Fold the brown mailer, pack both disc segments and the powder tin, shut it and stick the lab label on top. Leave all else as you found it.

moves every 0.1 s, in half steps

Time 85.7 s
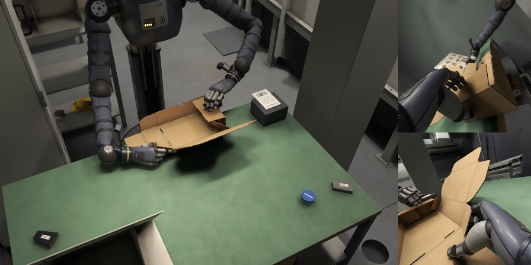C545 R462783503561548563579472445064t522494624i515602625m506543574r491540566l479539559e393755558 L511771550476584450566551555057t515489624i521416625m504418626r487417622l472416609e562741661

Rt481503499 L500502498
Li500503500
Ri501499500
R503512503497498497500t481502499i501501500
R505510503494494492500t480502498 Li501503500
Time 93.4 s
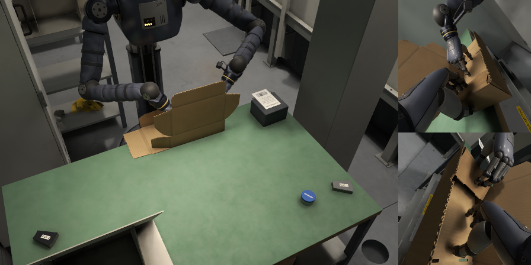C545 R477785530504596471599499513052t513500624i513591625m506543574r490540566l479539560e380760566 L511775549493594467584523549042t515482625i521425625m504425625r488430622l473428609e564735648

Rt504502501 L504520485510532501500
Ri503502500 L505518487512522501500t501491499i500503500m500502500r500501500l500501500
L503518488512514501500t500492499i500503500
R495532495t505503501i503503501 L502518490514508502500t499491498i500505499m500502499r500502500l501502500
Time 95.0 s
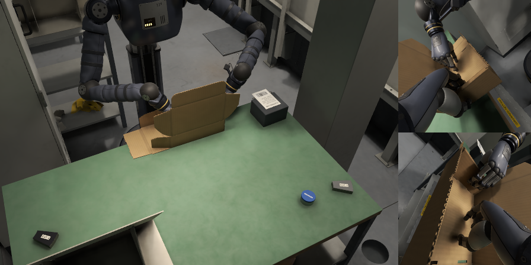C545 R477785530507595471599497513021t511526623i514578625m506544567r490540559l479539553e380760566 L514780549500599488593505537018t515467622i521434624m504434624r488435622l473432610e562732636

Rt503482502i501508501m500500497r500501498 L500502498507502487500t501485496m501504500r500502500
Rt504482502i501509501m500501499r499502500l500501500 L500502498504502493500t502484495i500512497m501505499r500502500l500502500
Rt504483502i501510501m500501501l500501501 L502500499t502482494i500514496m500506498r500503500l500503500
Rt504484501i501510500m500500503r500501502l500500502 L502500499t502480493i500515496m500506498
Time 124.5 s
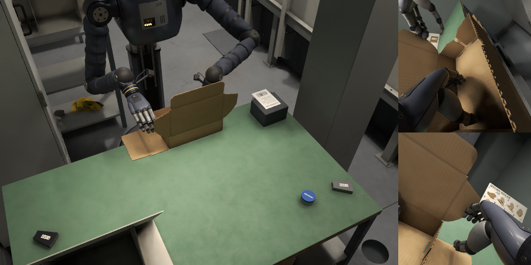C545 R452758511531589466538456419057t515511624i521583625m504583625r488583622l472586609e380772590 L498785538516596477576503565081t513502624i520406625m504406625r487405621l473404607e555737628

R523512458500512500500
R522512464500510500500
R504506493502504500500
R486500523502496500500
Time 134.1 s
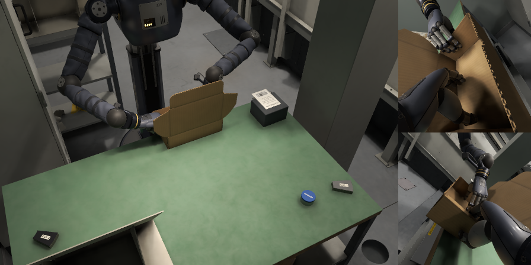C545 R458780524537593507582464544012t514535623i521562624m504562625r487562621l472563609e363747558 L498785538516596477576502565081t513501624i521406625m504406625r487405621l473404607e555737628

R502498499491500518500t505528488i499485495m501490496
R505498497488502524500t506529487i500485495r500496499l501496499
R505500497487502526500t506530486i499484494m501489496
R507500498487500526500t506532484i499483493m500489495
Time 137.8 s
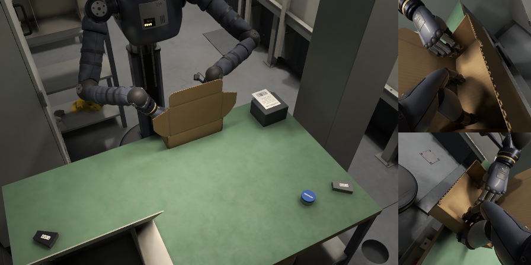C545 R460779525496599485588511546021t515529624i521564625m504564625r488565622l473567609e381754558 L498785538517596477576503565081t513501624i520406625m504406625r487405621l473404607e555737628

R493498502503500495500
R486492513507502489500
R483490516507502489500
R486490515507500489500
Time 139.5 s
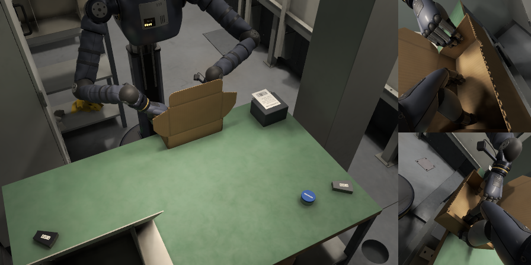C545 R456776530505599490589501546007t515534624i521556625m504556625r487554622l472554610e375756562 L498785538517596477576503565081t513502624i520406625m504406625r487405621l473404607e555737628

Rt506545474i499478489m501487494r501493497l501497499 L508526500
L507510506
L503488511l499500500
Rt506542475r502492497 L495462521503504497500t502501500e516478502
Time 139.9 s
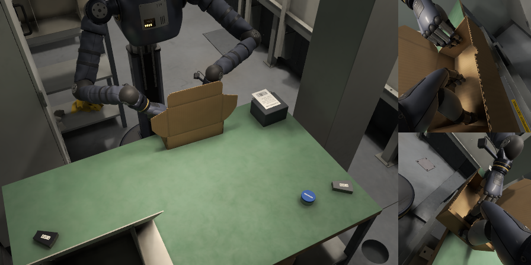C545 R456776529505599490589501546003t516538623i519556625m504555625r487553622l472552609e375756562 L499783540518596479576500565079t515500624i521405626m504406625r487405621l473404607e556737628

R502502499i501477488m501487493 L486442531500510498500i500501500m500499500r500499500l500499500e522468504
Rl500501500 L474436545502518500500t500502500i500499500
L466436551504524501500t500502500i500498500m500498500r500498500
L464436553504524501500
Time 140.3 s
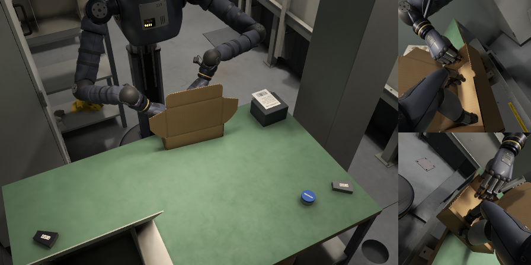C545 R457776529504599490589500546003t517538624i520556625m506554625r488552622l473552609e376755562 L493769550515596478584500554082t515502624i521404626m504405625r487404621l473405607e560730629

Rr500495498l500499500 L464442551503524503500
L477464531503516503500
hold
R498502500
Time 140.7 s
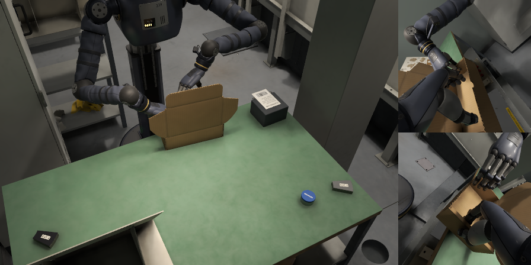C545 R457776529504599490589500546003t517538624i520556625m506554625r487552622l473551609e376755562 L489763555511597478589500546083t515502624i521404626m504404625r487403621l473405607e562727629

hold
R500502498t503541476i500476488r501494497l500501500 L500500498
R510502484 L508500484
R519502466 L519500468
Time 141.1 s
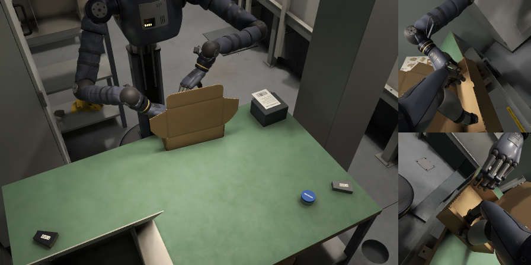C545 R458776527504599490589500546003t517537624i520556625m507554625r487552622l473552609e376755561 L490762553511597478589500546083t515502624i521404626m504404625r487403621l473405607e562726629

R525502457 L525500459
R526502455500498500500 L525502457500498500500
R525502459 L524502461
R522502462t501532485i499482492m499489495r501496498l500499500 L522500464
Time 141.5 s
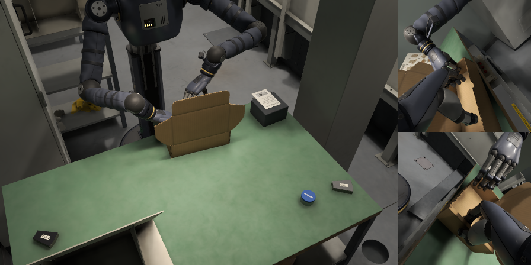C545 R463776517504599491588500547003t517538624i520556625m507554625r487552621l473552609e384752556 L495763544511597478589500546083t515502624i521404626m504404625r487403621l473405607e561725626

R514502477t500512496i500494498m499497499r500499499 L512500476
Rt500499500i501501500m500501500r500501500l500501500 L504500493
Rt500498500i502502500m501502500r500503500l500503500
Rt500497500i501503500m501503500r500504500l500505500
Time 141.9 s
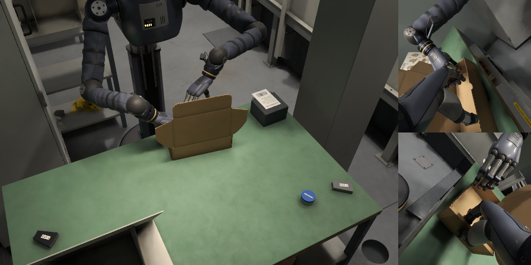C545 R465776515505599491588500547008t517535624i520558625m507556625r487553621l473553609e386750554 L496763542511597478589500546083t515502624i521404626m504404625r487403621l473405607e560725624

Rt500497500i500504500m501504500r500505500l500505500
Rt499488500i500513500m500512500r500514500l500515500
Rt498489500r500513500l499512501
Rt498492500i500507500m498509500r500511500l500509500
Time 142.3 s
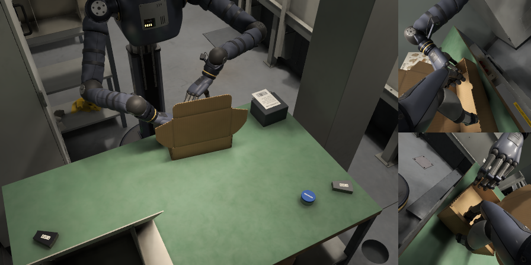C545 R464776515505599491588500547030t516524624i520570625m507568625r487567621l473567609e386751554 L496763542511597478589500546083t515502624i521404626m504404625r487403621l473405607e560725624

Rr500506500l500507500
R500494500i501499500m498501500
R500472500
R498446500500502500500t500499500i500502500m499502500r500502500l500503500
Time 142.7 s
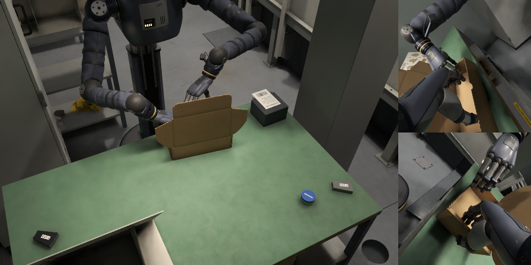C545 R464772515505599491589500546032t515523624i521570625m505570625r487571621l473572609e386750554 L496763542511597478589500546083t515502624i521404626m504404625r487403621l473405607e560725625

R489436495502510499500i500502500
R480440491506518500500t500496500i500504500m500505500r500504500l500504500
R470456486508526500500t500496500i500504500m500504500l500504500
R463472482510532501500t500496500i500504500m500504500r500504500l500504500e480502505
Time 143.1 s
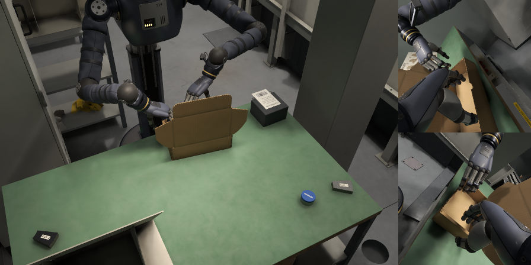C545 R459760513504600494595498532040t515520624i521574625m504575625r487575621l473577609e384747551 L496763542511597478589500546083t515502624i521404626m504404625r487403621l473405607e560725625

R461482482510534501500t500495500i500505500m500504500r500505500l500505500
R461482482510536501500
R461482482510536501500t500494500i500505500m500505500r500505500l500505500 L500500500
R461480482511534499500t500496500i500503500
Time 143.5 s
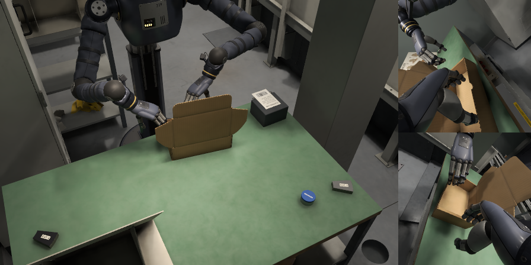C545 R451756509503600502600497505051t515514624i521580625m504580625r487580621l473583609e378747553 L496763542511597478589500546083t515502624i521404626m504404625r487403621l473405607e560725625

R461480482511534499500t500494500i500506500m500506500r500506500l500503500
R461482484510534501500t500497500i500503500m500503500r500503500l500502500
R461482484510534501500t500493500i500506500m500506500r500506500l500506500
R461480482510536501500t500497500i500503500m500503500r500503500l500504500
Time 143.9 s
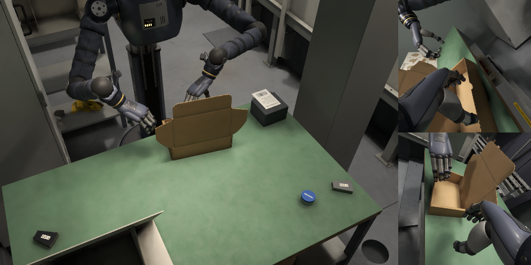C545 R442752506505599509597497478062t515508624i521585625m504585625r487586621l473588609e373747554 L496763542511597478589500546083t515502624i521404626m504404625r487403621l473405607e560725624

R461480482510536501500t500493500i500507500m500507500r500507500l500504499
R463482482510534501500t500497500i500503500m500503500r500503500l500502499
R474488479510534501500t500494500i500506500m500506500r500506500l499506498
R488492474510534501500
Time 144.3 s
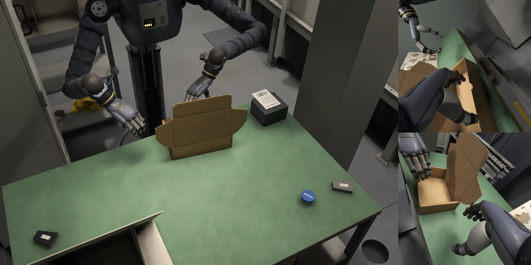C545 R435748501508599515588500452074t515503624i521591625m504591625r487592621l472594608e369746555 L496763542511597478589500546083t515502624i521404626m504404625r487403621l473405607e560725624

R512498468511534499500
R534504463511534497500
R545508462511534497500
R547510462511534497500
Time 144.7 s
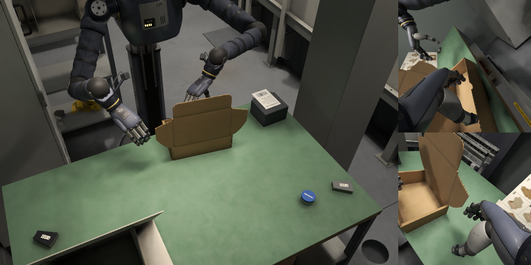C545 R443749493515597521572503431077t515501624i521593625m504593625r487594621l472595607e375745552 L496763542511597478589500546083t515502624i521404626m504404625r487403621l473405607e560725624

R547510462511534497500
R542508465509532498500
R526504480504520499500
R508502494
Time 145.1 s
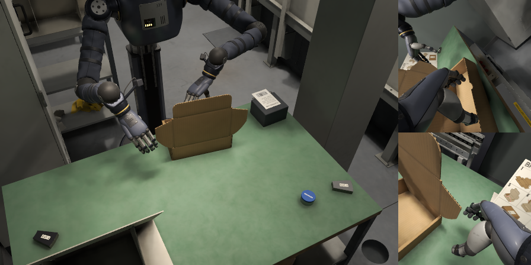C545 R450751487521595523559507419077t515501624i521593625m504593625r487594621l472595607e383744549 L496763542511597478589500546083t515502624i521404626m504404625r487403621l473405607e560725624

hold
hold
hold
hold
R501498502
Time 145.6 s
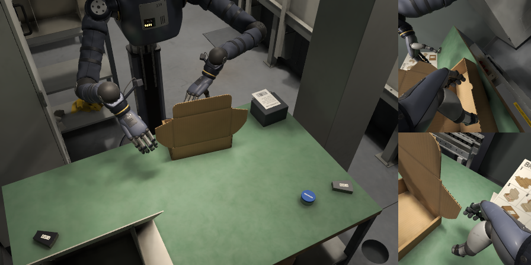C545 R450751487521595523558507419077t515501624i521593625m504593625r487594621l472595607e383745550 L496763542511597478589500546083t515502624i521404626m504404625r487403621l473405607e560725624

R499496506
hold
R500498502
hold
hold
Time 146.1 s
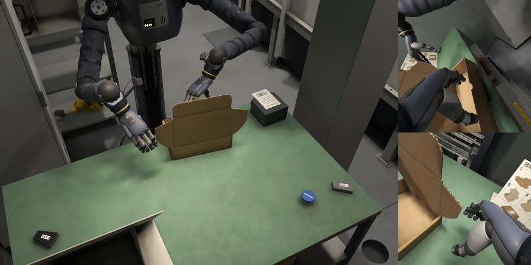C545 R450750488521595523558507419077t515501624i521593625m504593625r487594621l472595607e383745550 L496763542511597478589500546083t515502624i521404626m504404625r487403621l473405607e560725624

R509504513500510500500 L515528475506512501500
R518510525500520500500 L529556452511526505500
R523514531500522500500 L527574449516524508500
R522512528500520500500 L520580462517516506500
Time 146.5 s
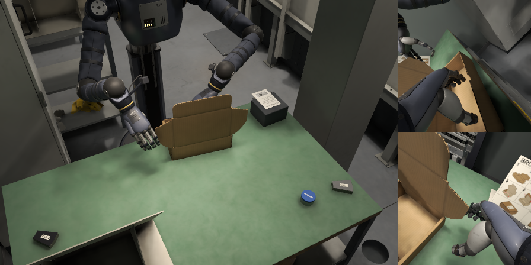C545 R453752492524595520548506413077t515501624i521593625m504593625r487594621l472595607e384748553 L501773535505599485594500534083t515502624i521404626m504404625r487403621l473405607e555728618

R512506518500512500500 L509568480512508503500
R501500511 L502548492504502501500
R494502523499500498500 L500536498500500500500
R490506541495498495500e482528529 L502530500
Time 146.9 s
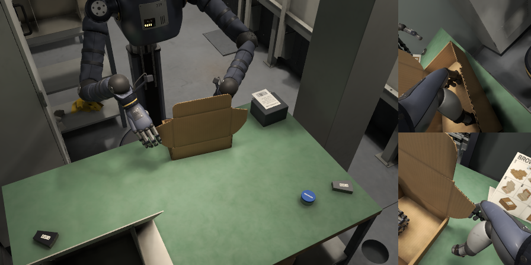C545 R454753497525595518544506410077t515501624i521593625m504593625r487594621l472595607e383751556 L502785532503599490595500530083t515502624i521404626m504404625r487403621l473405607e549732615

R488506546494496492500e476532537 L502520500
R492510547492494492500 Li499500500
R503512544490492489500 L502520500
R516510543491492487500i500496501
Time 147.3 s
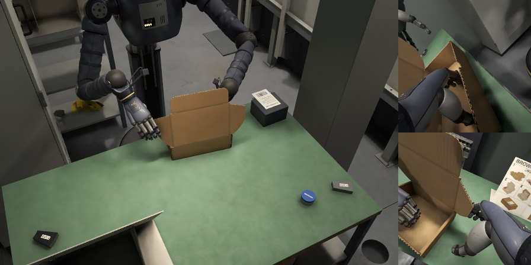C545 R453755506530594513546498411079t515501624i520597625m504593625r487594621l472595607e378758565 L501785532502599489595501530084t514503624i521404626m504404625r487403621l473405607e549732615

R529508539491492487500i501495501 Lt501499501
R540506531488492489500i502495501
R546506520481496493500i502495500
R551508511474502495500 Lt502499500
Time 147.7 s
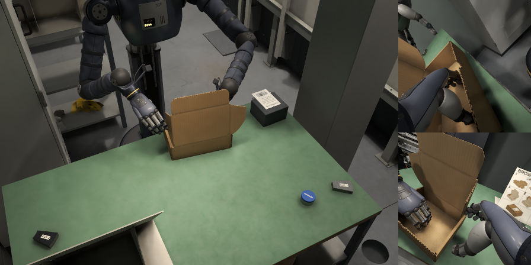C545 R460756514538592504549483415077t515501624i520593625m504593625r487594621l472595607e378763572 L501785532502599489595501530083t514503625i521405626m504404625r487403621l473405607e549732615

R553508501470506496500i502497500
R553508493468508496500i502500500 Lt501493501i500503500m500502500
R551510486468508496500i502501500 Lt501486502i500507501m500504500
R548512481471510499500i502503500 Lt501487502
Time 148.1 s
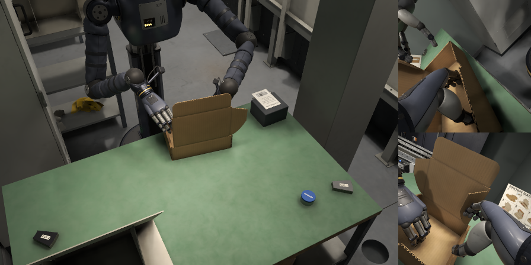C545 R471757512540589480543462418075t515501624i521589625m504593625r487594621l472595607e384768578 L501785532503599489595501530082t514502625i521405625m504406625r487403621l473405607e549732615

R546512475476520498500i502504500 Lt501490501i500505501m500501500
R542512472479528493500i501504500e543510519 Lt501493501i500504501
R539514469479530493500i501504500e530502506 Lt501495500m500499500
R530514473483526496500i500504500e523500498 Lt501496500i500503500m500499500
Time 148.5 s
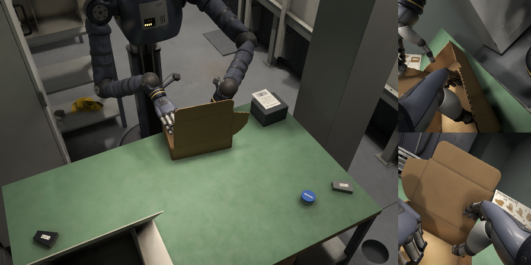C545 R479759506537582458526447420076t515501624i522591626m504592625r487594621l472595607e392770582 L502785532503599489595500530081t514501625i521404626m504407625r487403621l473405607e549732615

R501504502496504499500i500504500e485496492 Lt501497500m500499500
R468492535512484503500e442492483 Li500502500m500499500
R444484541518476509500i499503499 Lt501497501m500499500
R434478533521474514500 Lt501498501i500502501
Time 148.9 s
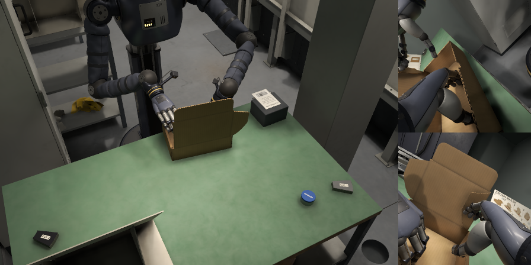C545 R474758512538585463532450419078t515501624i522594626m504593625r487594621l472595607e383768579 L501785532503599489595500530081t514502624i521404625m504406625r487403621l473405607e549732615

R427474520523474516500i499501499 Lm500498500
R421472511522476518500 Lt501499500i500501500
R416470507522478518500i500498500 Lt501497500i500501500
R422472507520480518500 Lt501492501i500504501m500502500
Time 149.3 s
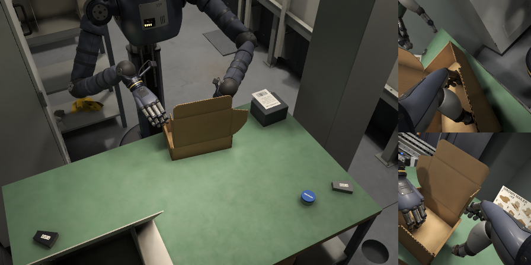C545 R457752516532593483550468420078t515501624i521595625m504593625r487594621l472595607e366758570 L501785532503599489595501530082t514502624i521405625m504405625r487403621l473405607e549732615

R451482504514486512500 Li500504501m500502500
Lt501494501i500503501m500501500
Lt501496500i500502500
Lt501497500m500499500
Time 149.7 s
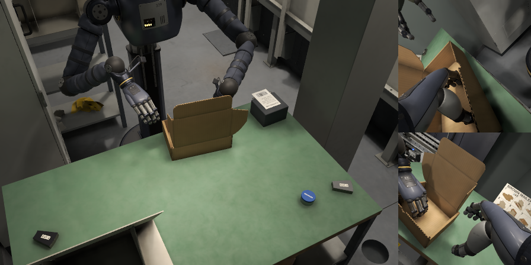C545 R450750518528595490557475421078t515501624i521593625m504593625r487594621l472595607e361754567 L501785532503599489595501530081t514501625i521404626m504406625r487403621l473405607e549732615

Lt501498500i500502500
hold
R501502496 Lt501498500i500501500m500499500
R501504494 Lt501499500
hold
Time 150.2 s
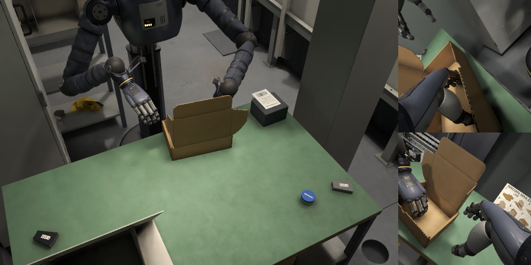C545 R450750517528595490557475421078t515501624i521593625m504593625r487594621l472595607e361754567 L501785532503599489595501530082t514502624i521404625m504405625r487403621l473405607e549732615

R501504494
hold
hold
L502492500
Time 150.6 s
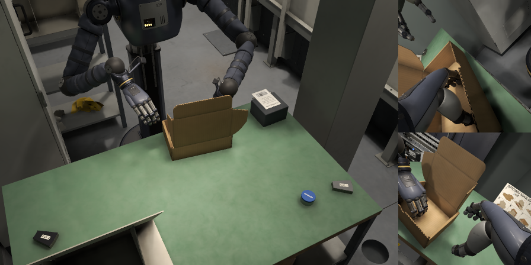C545 R450750517528595490557475421078t515501624i521593625m504593625r487594621l472595607e361754567 L501785532503599489595501530082t514502624i521404625m504405625r487403621l473405607e549732615

L501464502499498498500m500499500e517478504
L499426506490498498500t501501500i501500500m500499500
L497406518485500494500
L497402526481498493500
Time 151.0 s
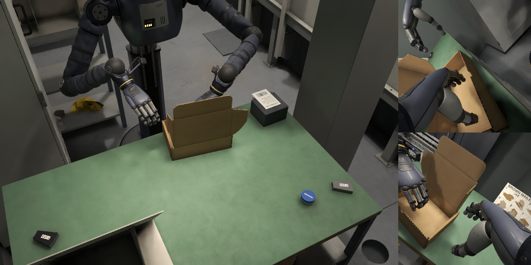C545 R450750517528596490557475421078t515501624i521593625m504593625r487594621l472595607e361754567 L501769534506598482595500531083t515502624i521405625m504404625r487403621l473405607e555727617

R501500504500498500500t500499500m500501500 L504408524485494496500r500501500
R506502508496486507500 L529436518495484503500
R509506513493476513500i500501500r500501500 L553464510504474507500t500499500m500501500
R510506517492470515500 L564480506510470511500
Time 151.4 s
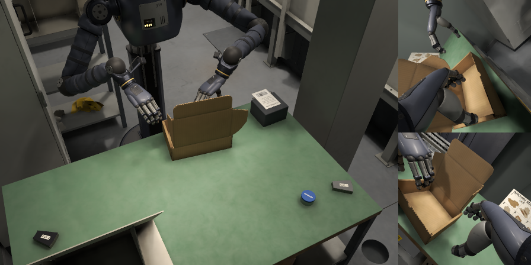C545 R452751519523597490568477430079t515500624i521594625m504594625r487594621l472595607e360752566 L509756537507598480589503545082t515502624i521404625m504405625r487404621l473405607e562722624

R510506519492470516500m500501500l500501500 L566484507512470511500i500501500l499499500
R510504517492470516500 L564486506514468512500e520484528
R510506519492468515500t500499500r501501500 L563486506512468511500r500501500e518482525
R510506519492470515500 L565488504512470511500
